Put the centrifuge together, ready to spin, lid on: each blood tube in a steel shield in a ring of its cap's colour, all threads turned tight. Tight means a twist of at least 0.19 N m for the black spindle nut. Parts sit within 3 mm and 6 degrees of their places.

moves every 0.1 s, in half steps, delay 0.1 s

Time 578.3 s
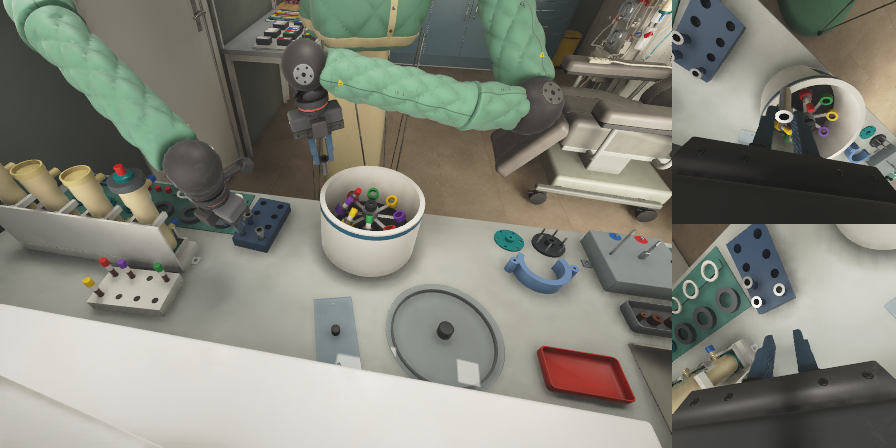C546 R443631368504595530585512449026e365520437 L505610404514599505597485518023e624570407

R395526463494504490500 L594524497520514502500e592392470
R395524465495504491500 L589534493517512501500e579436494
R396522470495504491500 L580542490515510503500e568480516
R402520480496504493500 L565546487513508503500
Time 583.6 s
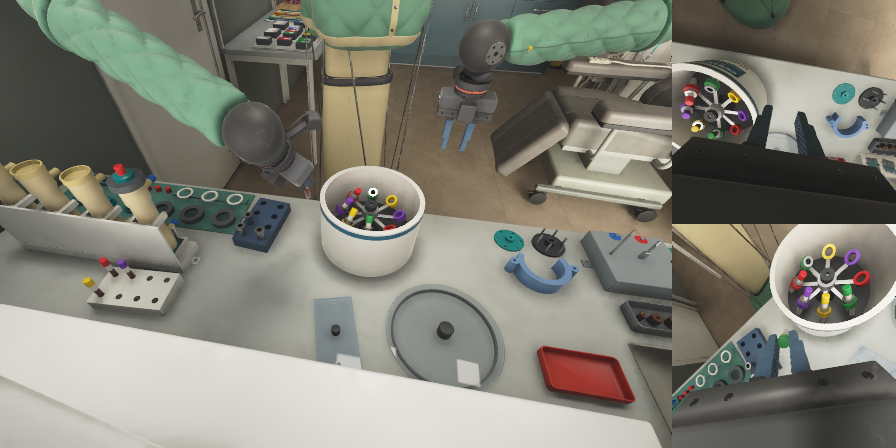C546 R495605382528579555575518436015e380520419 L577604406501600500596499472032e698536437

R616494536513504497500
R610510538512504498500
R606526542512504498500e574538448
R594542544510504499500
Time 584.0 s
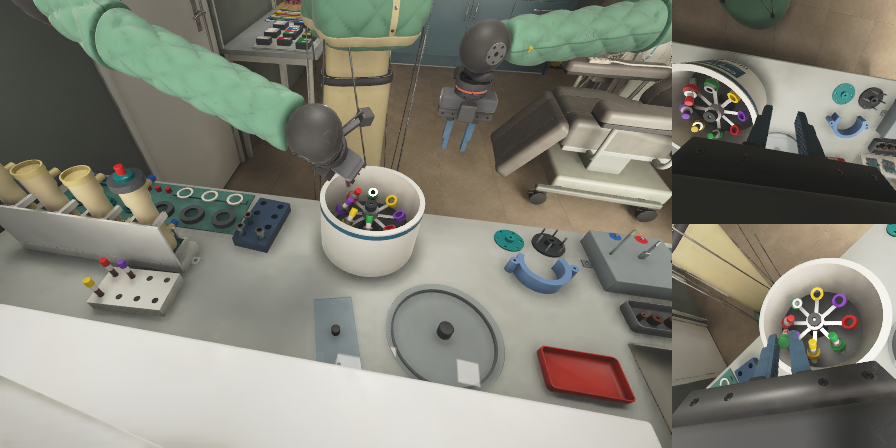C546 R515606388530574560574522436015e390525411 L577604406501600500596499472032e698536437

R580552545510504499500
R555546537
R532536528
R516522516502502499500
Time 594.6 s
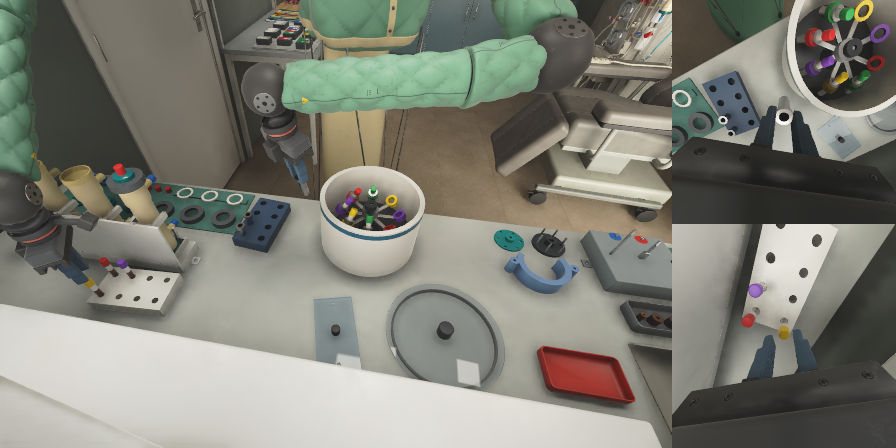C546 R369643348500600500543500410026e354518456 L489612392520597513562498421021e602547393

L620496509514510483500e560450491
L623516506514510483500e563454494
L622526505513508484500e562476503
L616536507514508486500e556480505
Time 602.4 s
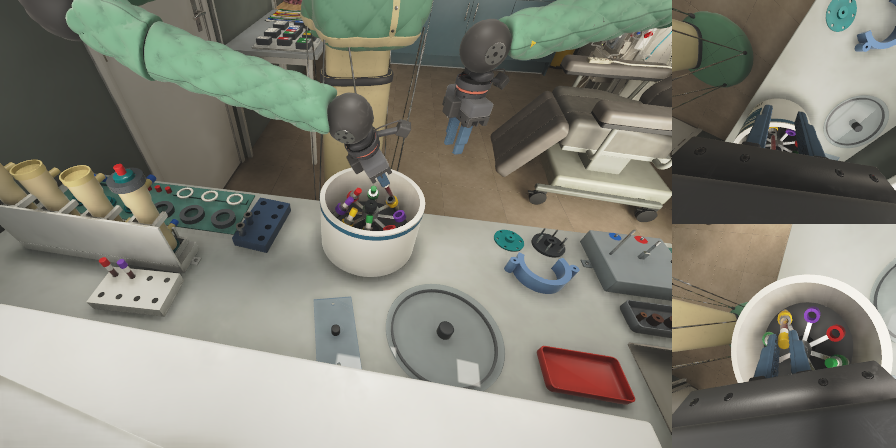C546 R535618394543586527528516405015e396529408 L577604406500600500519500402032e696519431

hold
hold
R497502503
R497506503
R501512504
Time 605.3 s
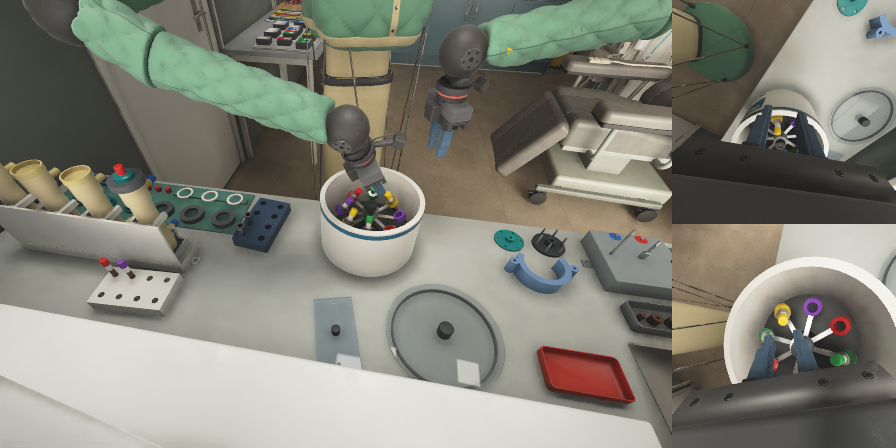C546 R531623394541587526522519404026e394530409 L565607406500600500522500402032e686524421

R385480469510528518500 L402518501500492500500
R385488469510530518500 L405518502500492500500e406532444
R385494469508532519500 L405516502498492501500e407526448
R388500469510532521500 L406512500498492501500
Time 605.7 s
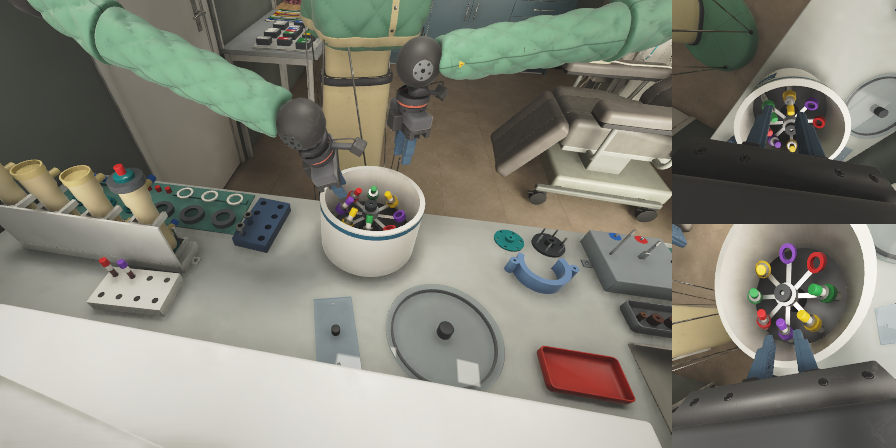C546 R507620387536590525500527404026e380522420 L545611406501600501528501404032e667531409

R391504469510534521500e466478534 L408512502498492501500
R391510469510534521500e469480531 L406514503500492500500
R393510469507534520500 L406514503500490500500
R395514471507534520500 L406516500498490501500
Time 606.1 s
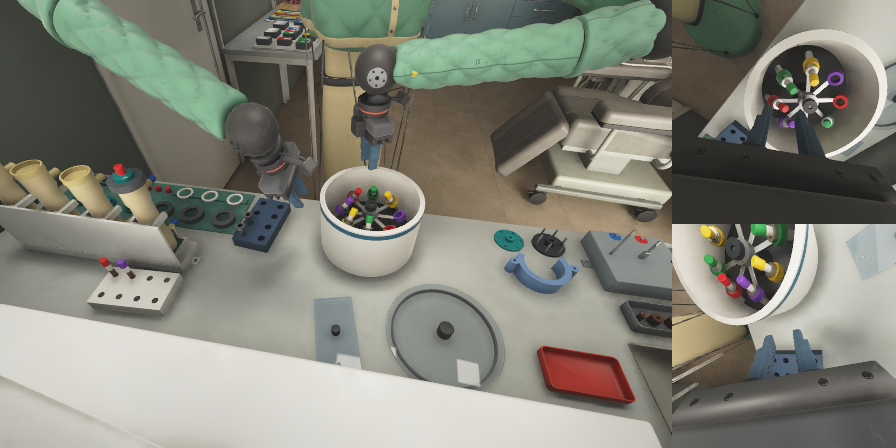C546 R484621380529593523473531409026e370517430 L525614405501600500533500406032e648537400

R395516471505536519500 L408520502498490501500
R396520473505536519500e484496521 L409524501498492501500e405530483
R395522471504536520500e489494517 L409528501498492501500e403530487
R399522470504534520500e492498512 L412530501498490501500e407532492
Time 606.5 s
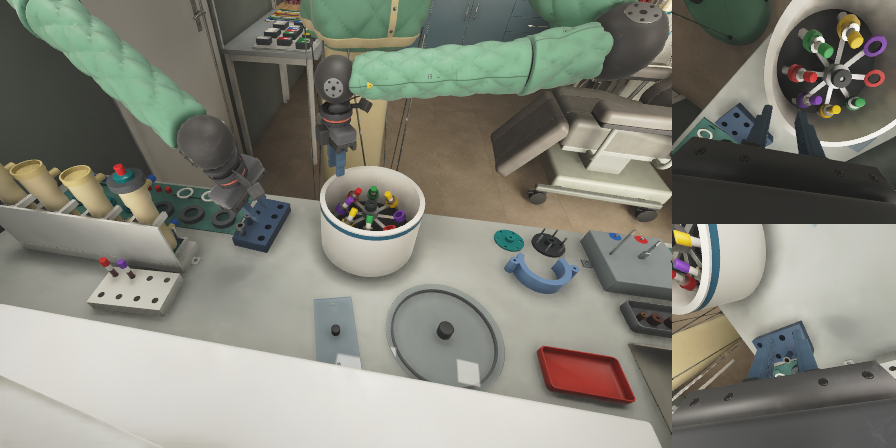C546 R461625374522595521447530421026e364515438 L505619405501600500539500408032e628543395

R397524471504536520500e493502511 L413536502500490500500e407538498
R397522471503536519500e495502509 L413538500500492500500e408538502
R393520469501536517500e496502508 L413540500498492501500e409538506
R392522471501536517500 L418542501498492501500e411536509
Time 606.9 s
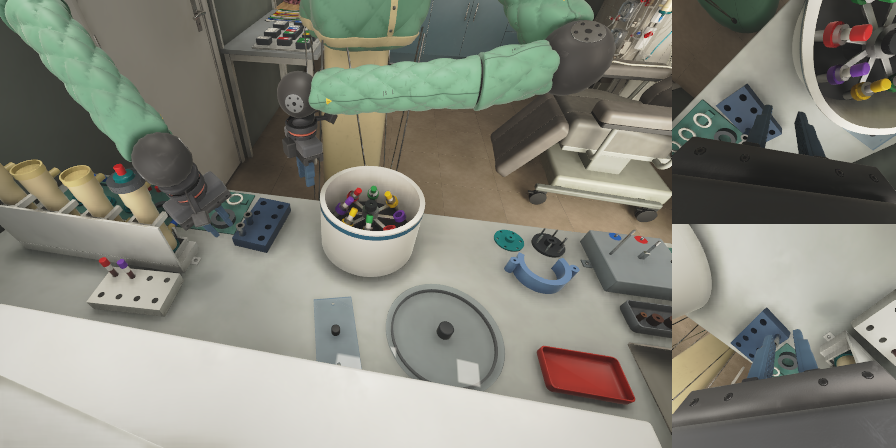C546 R439630367515597519425524438026e361514442 L486626405501600500545500411032e609550394

R390520472500536518500 L418542501498492501500e411536512
R387520475500534518500 L418542501498492501500e409536516
R384518477499534517500 L416544500498492501500e407536520
R385516484499534517500 L418544501501492502500e407532523
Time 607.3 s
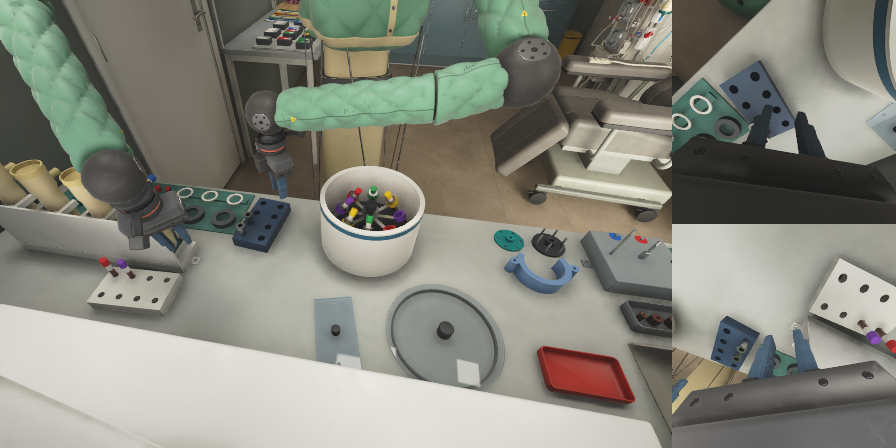C546 R416635361508598517410514460026e359514446 L469636405501600500551499414032e592557396

R384516493497532515500 L418542501501492502500
R390514503499528514500 L428538501498494501500
R400514511497524513500 L440534500498496501500
R429514512498514507500 L463526500498498501500
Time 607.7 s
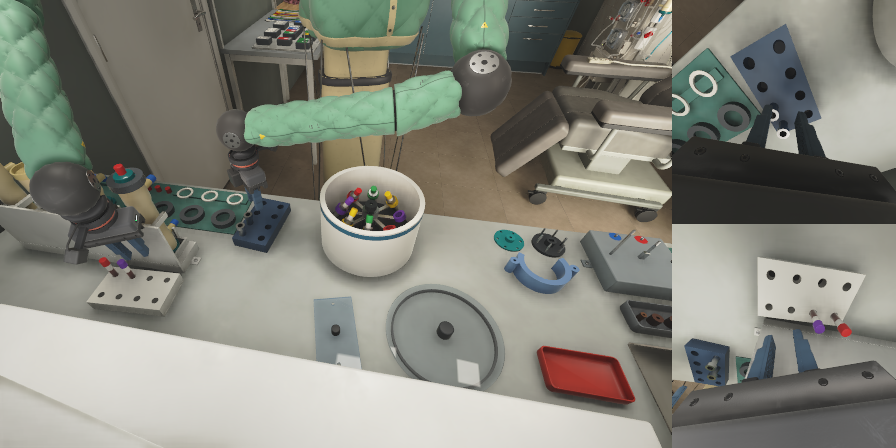C546 R392640359501599516402504481026e356514451 L452645404501600501555500417032e575562401

R457514510498508504500 L481518503
R484506506 L497508500
hold
hold
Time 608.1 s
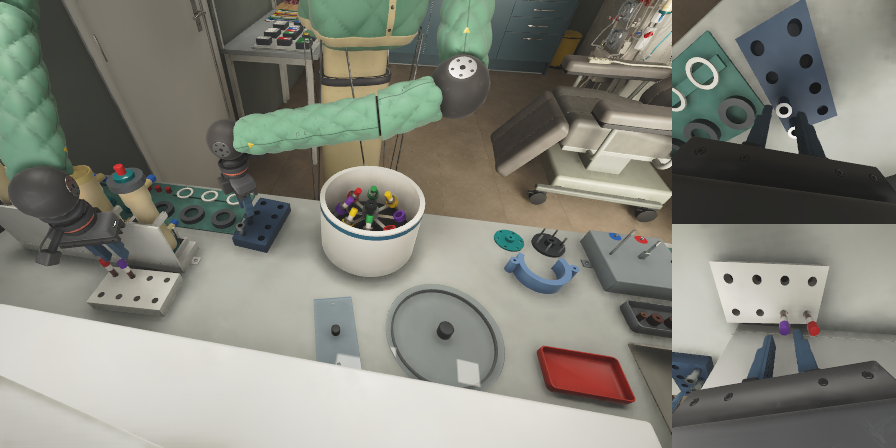C546 R381643361499599515401501489026e354515454 L446650404501600500556500417032e570565404

L501496504
hold
hold
R503496503
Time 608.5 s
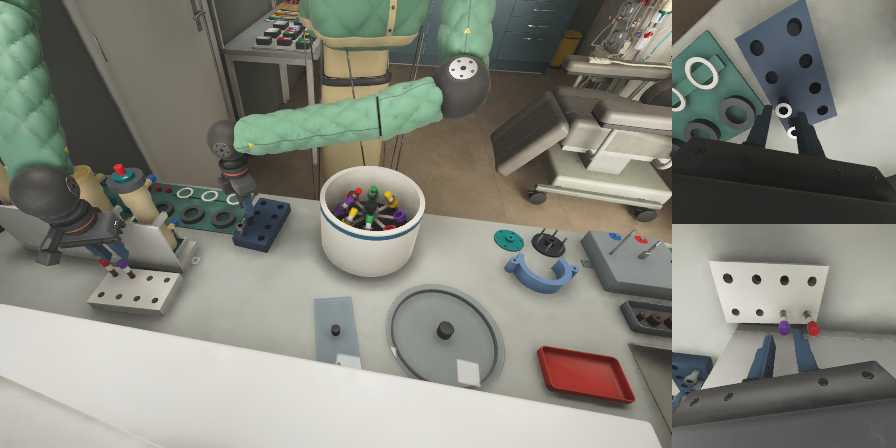C546 R381643361499599515401501489026e354515454 L446650404500600500556500417032e569565404

R505494503 L503496503
hold
hold
L503496503
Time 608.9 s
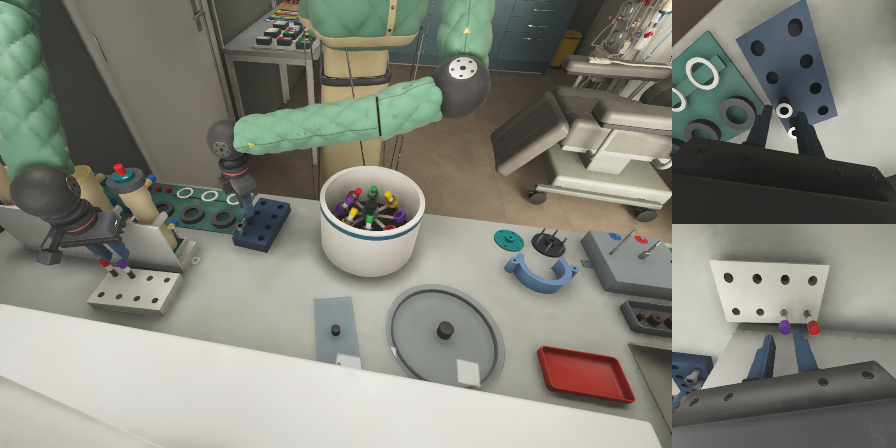C546 R382643361499599515401501489026e354515454 L446650404500600500556500417032e570565404

hold
L501502502
L500510500
L500518500
L501518502
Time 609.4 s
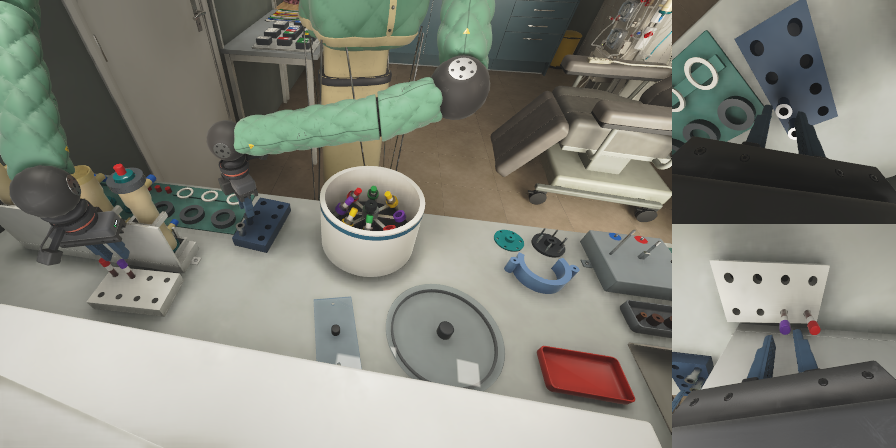C546 R382643361499599515401501489026e354515454 L446651404500600500556500417032e569566404

L503514503
L503508500
hold
L501498502
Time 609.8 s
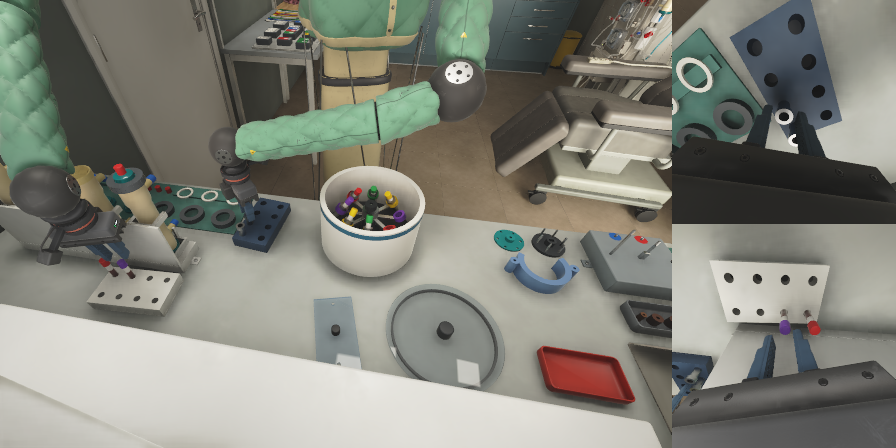C546 R382643361499599515401501489026e354515454 L446655404500600500556500417032e569568405

L501496504500500500468
hold
hold
hold
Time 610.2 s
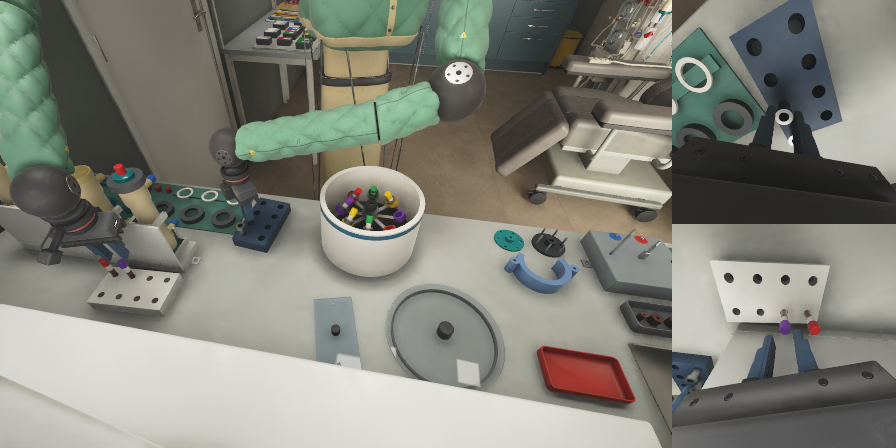C546 R382643361499599515401501489026e354515454 L446655404500600500556500417023e569568405

L503494500
L503484500e487492497
L501468502e489484493
L503444503e493476488
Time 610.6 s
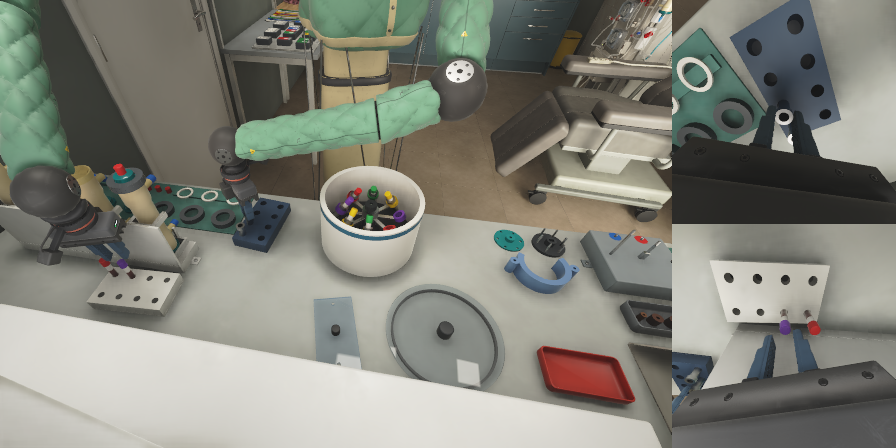C546 R382643361499599515401501489026e354515454 L446653404500600500556500417023e569567405

L510428502499500498500e497470484
L531422497498502494500e513464478
L557426494498502491500e531460474
L579428488498502488500
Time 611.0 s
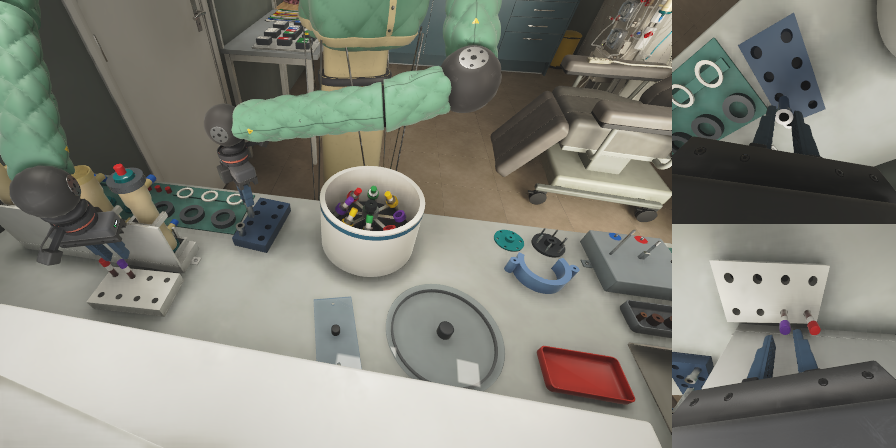C546 R382643361499599515401501489026e354515454 L450639403503600499555498417023e572560401

L589428488498504486500
L595426486499504483500
L598422486497504481500e548442473
L593426487497504481500e545440475
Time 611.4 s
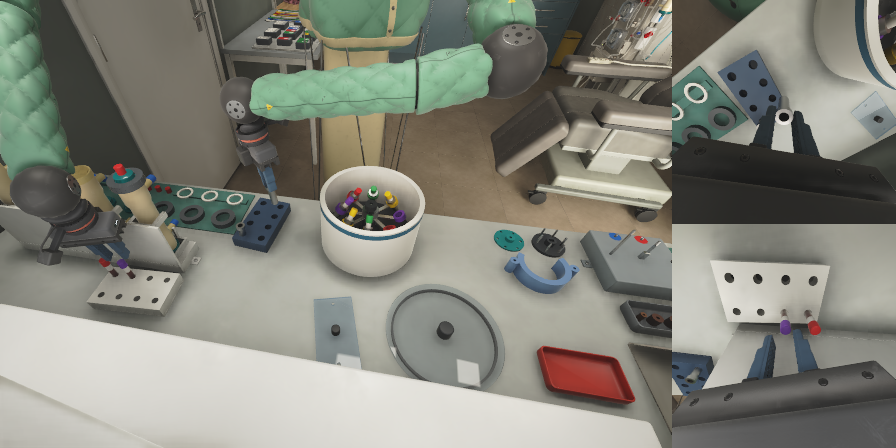C546 R382643361499599515401501489026e354515454 L471623400514599497552490415023e587547393

L596428487496506480500e547440479
L605438485498506478500e554446483
L609450484499504480500e558454488
R503496503 L616470483499504480500e562462493
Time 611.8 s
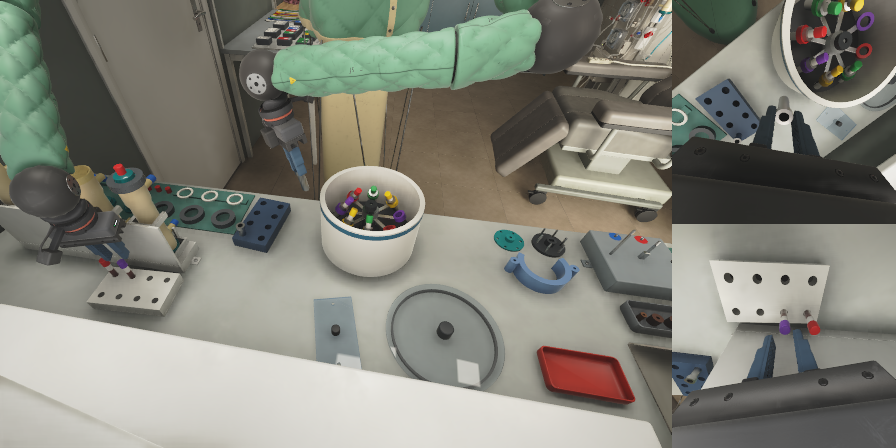C546 R382643361499599515401501489026e354515454 L488611397525597494547482414023e597537390

L619490483499504480500e563470497
L621508482497504481500e564478501
L616522483497504481500
L616532483497504481500
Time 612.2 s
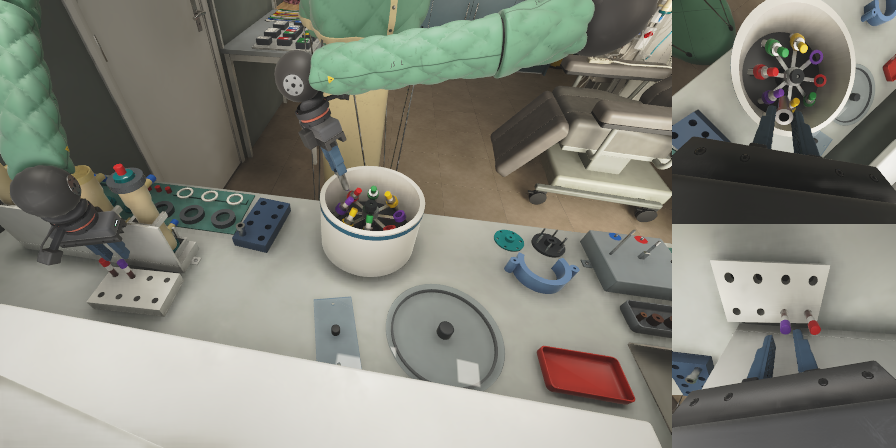C546 R382643361499599515401501489026e354515454 L515612392539592491541474413023e616529389

L608538485499504483500
L596546490498504486500
L582550491498502488500e531508508
L556542495499502493500
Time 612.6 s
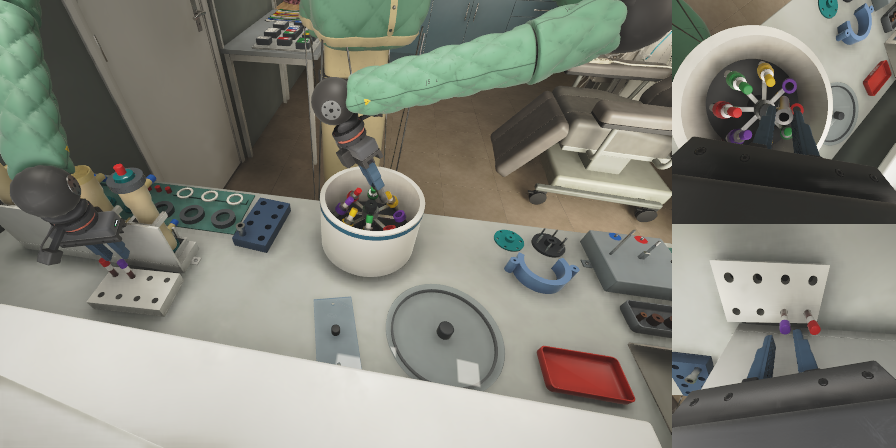C546 R382643361499599515401501489026e354515454 L535621390548587489536469412023e627530391

L531526497500500497500
L513512500
hold
hold
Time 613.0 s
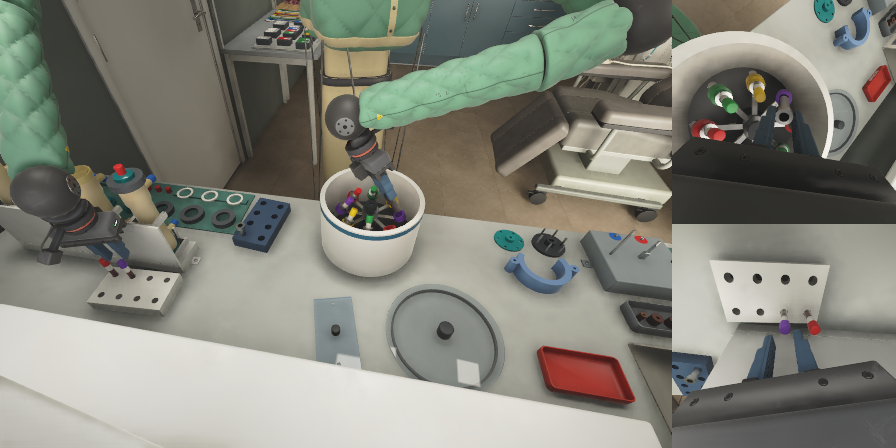C546 R382643361499599515401501489026e354515455 L539625389549586490536469412023e629531392

hold
R500500500 L506506500
R497504500 L512518498498498501500
R498512501 L517528499491486502500
R501518502 L522534498484474503500
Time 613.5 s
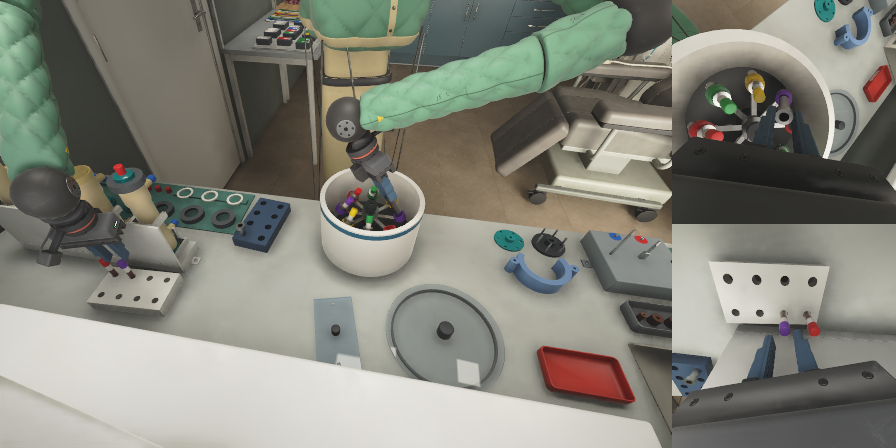C546 R381644361499599515401501489026e355516454 L540628388549586490537468413023e631533393

R501522502e518514469 L526540497481466503500
R500522503 L527542495481466505500
R501516502 L522534498485474504500
R503508503 L516522500490484503500
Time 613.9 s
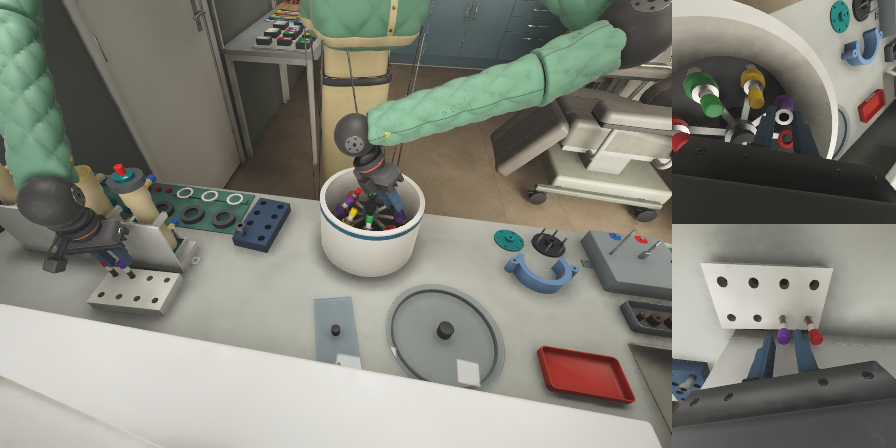C546 R381648360499599515401501489026e356517452 L544635387549586490554460426023e634539396

L507508502
hold
hold
R501496502500500500474 L503498503500500500510
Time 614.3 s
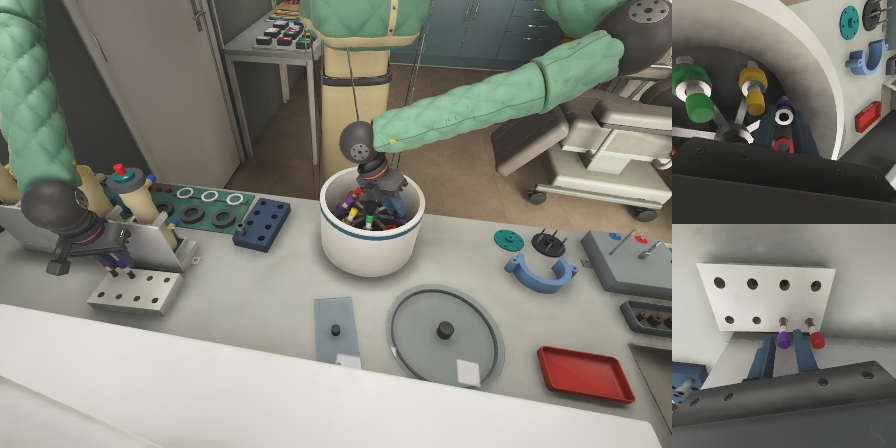C546 R381650361499599515401501489026e356517451 L546639387549587490560458432023e636541397

hold
hold
hold
R503488503 L498490501
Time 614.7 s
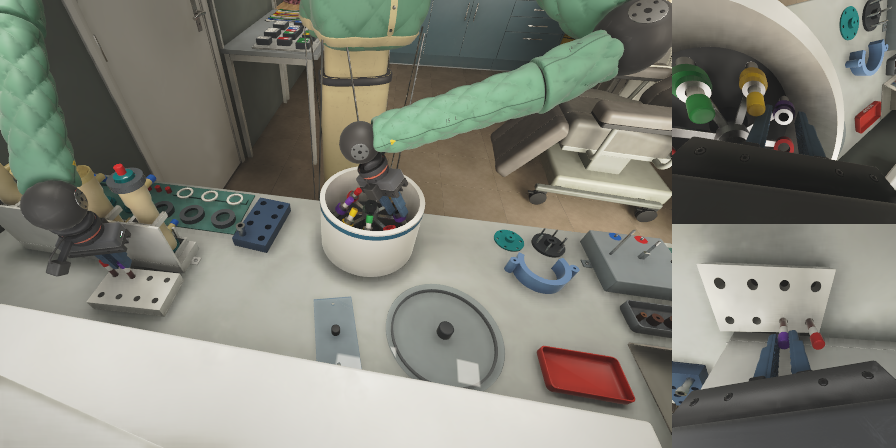C546 R381650360499599515401501489015e356517451 L546639387549587490560458432033e636542397

R501476504 L493480504
R500458503 L481462505e474486488
R503438503 L469442510e467476483
R516430500 L469430510500500503500
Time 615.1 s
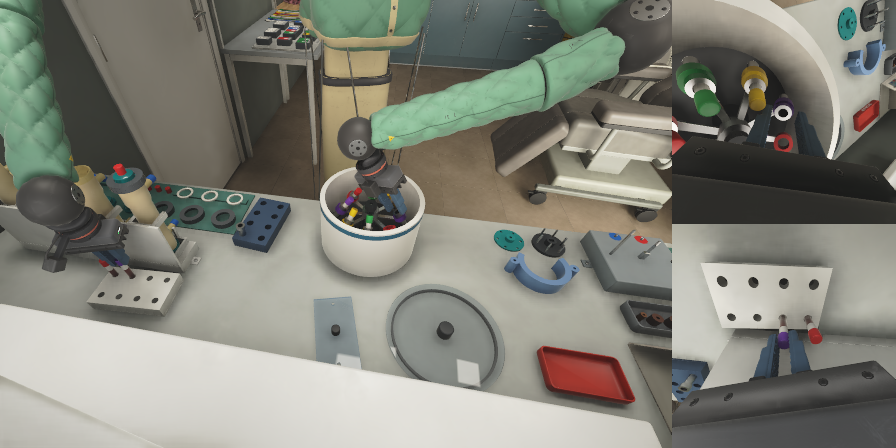C546 R381646361499599515401501489015e355516453 L544635387549587490560458432033e635540396

R539438496500500497500 L482434507501500507500
R571452495500500494500 L514444501503500513500
R598460496499500493500e515496469 L550448492505498522500
R611464501498500491500e515494469 L578452484506498529500
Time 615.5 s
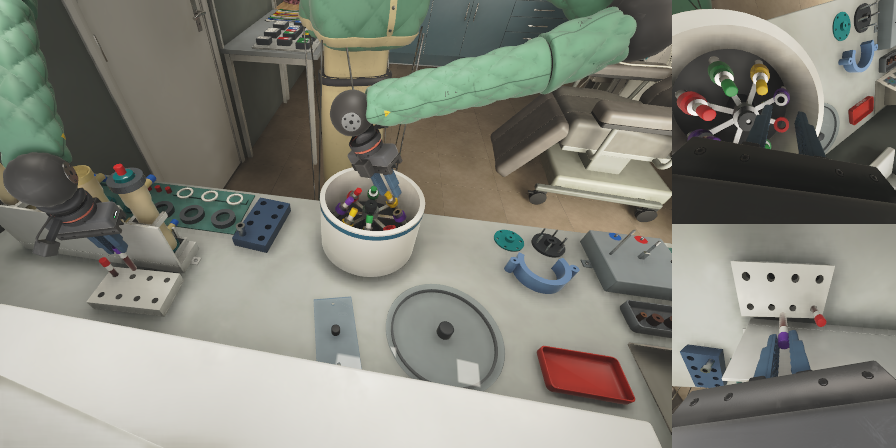C546 R391634359502599514401503489015e354512454 L542621388543590491563463431033e643533397

R616466510498500491500e515498469 L591456484507500536500
R614466517498500488500e513504476 L592458485508500538500
R610466522498500488500e513504476 L592456485508500538500
R607466525498500488500e512498477 L588454484507500533500
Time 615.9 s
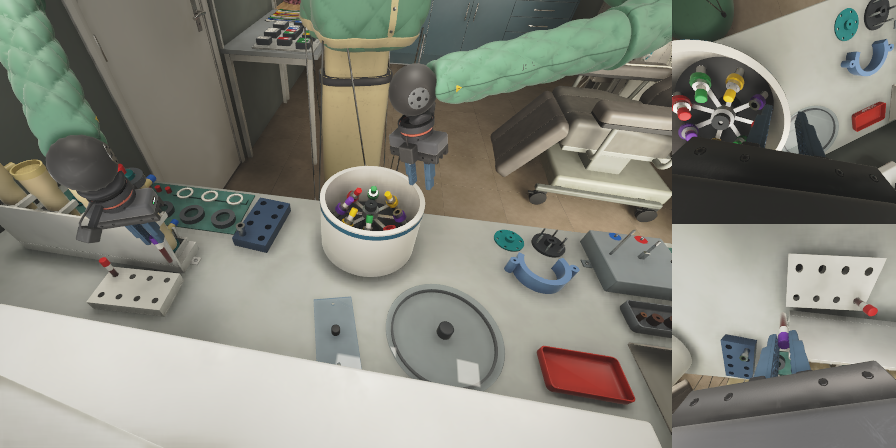C546 R414627361508599513401510488015e355511452 L560612384520598496570483430033e673527411

R610466528498500488500 L586460485506500529500
R608464526498500488500 L566466489504500520500
R613460528497500487500 L549474490502500512500
R613458528497500487500e517500470 L527484495
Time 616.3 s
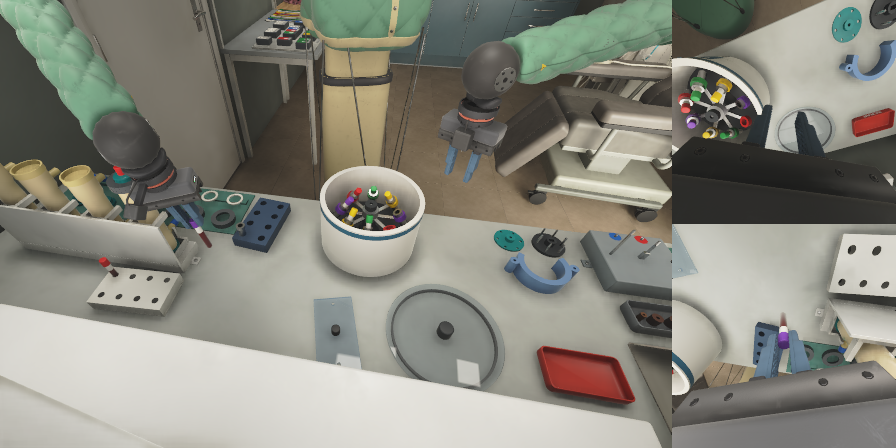C546 R433621366515598511402516488015e356510450 L574605381502600499571498430033e689524424

R607458528498500486500e520496465
R608458526498500486500 Le495498494
R610458528497500487500
R613458528497500487500
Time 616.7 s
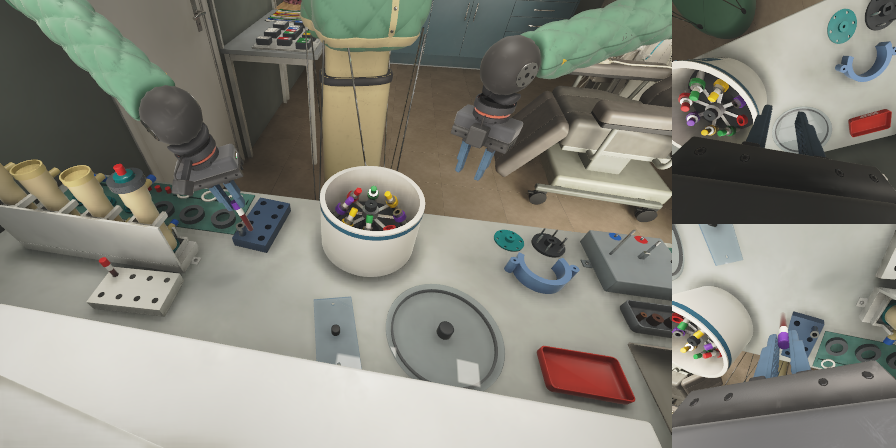C546 R459612371525596509404526488015e359509444 L578604380501600500571500430033e692522427

R611462530498500488500
R613468528498500488500
R615476528497500487500 L504498502
R617486527497500487500e547512437
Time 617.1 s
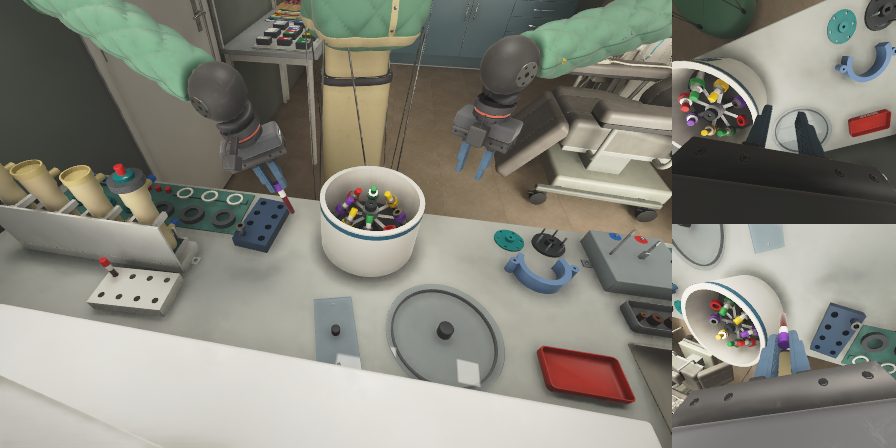C546 R482606377533594507407533487015e365511436 L578604381501600500571499430033e692522427

R615496528497500487500e552516435
R614506530498500488500e557526434
R615516531497500490500e561534433
R611526530497500490500e568538432
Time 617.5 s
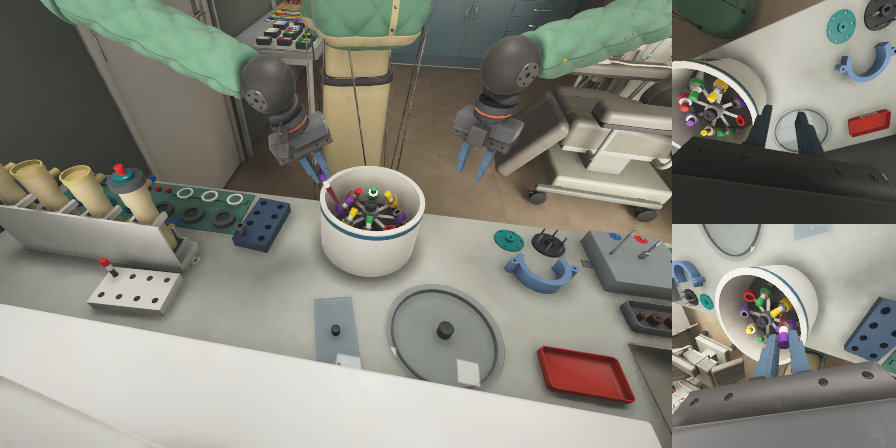C546 R502605381540592506409540487015e372513427 L578604380501600500571499430033e692522427

R609530531497500490500e569542436
R604536530498500491500e570548441
R596536527498500491500e568548448
R575534521e556540458
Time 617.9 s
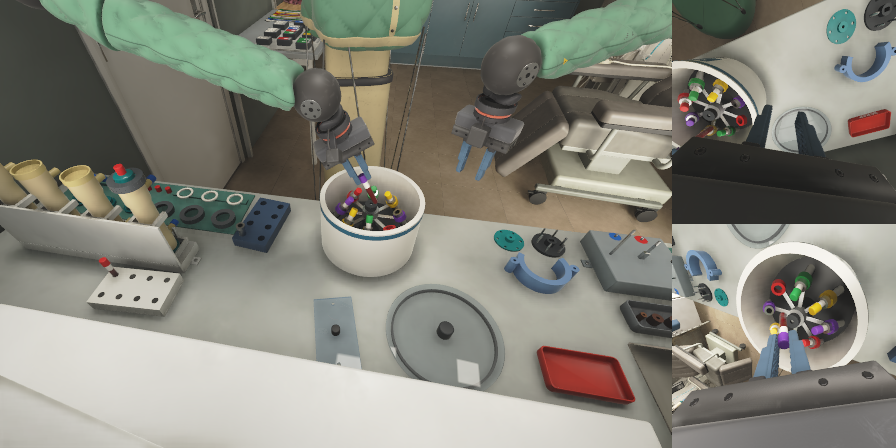C546 R524612387545589505412546486015e384520415 L578604380501600500571499430033e692522427

R547526513499500496500
R525514508
R509504505
hold
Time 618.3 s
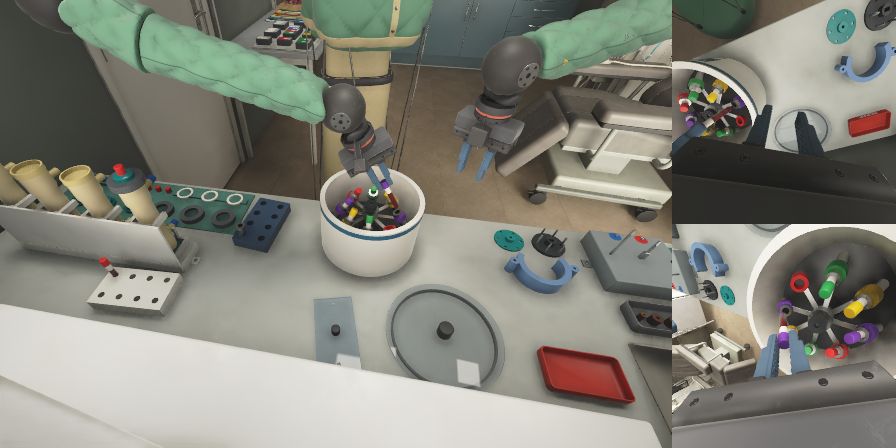C546 R536618389548588504414548486015e393527409 L578604380500600500571499430033e692522427

R497498503
hold
hold
L498498501
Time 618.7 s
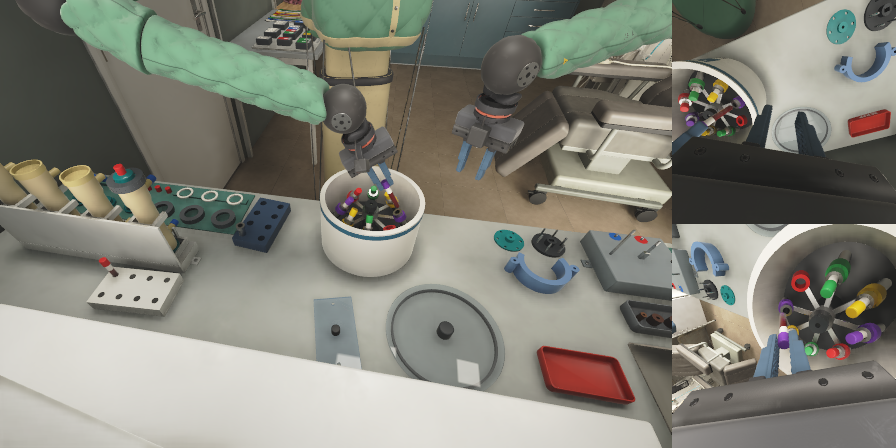C546 R536618390548587504414548486015e393527409 L578604380501600500571499430033e692522427

R498498501
L498498501
hold
hold
R496504501
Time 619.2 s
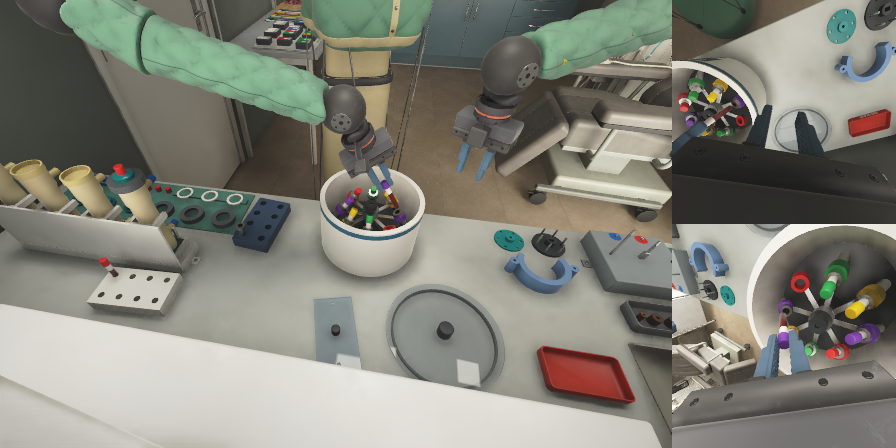C546 R536618389548587504414548486015e393527409 L578604380501600500571499430033e692522427

R493508501498502501500
R498514501
R508516501
R517528499
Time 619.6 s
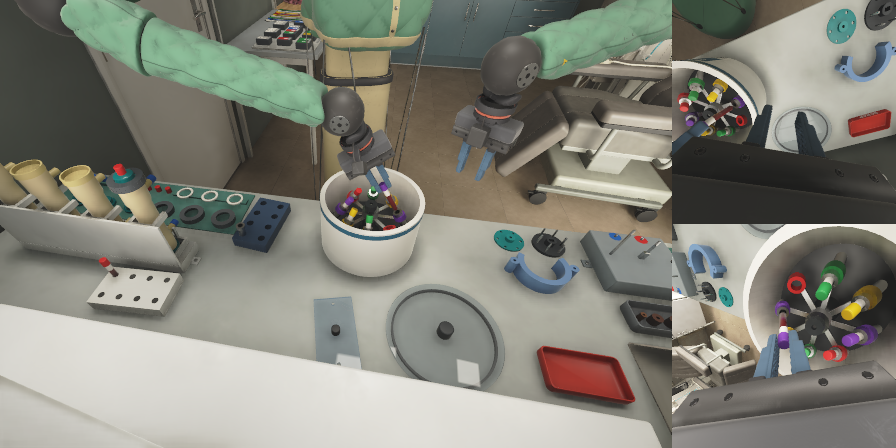C546 R535621389548588503413548486015e393529409 L578604380501600500571499430033e692522427

R523540496e537524479
R529548497
R533554496
R533554496
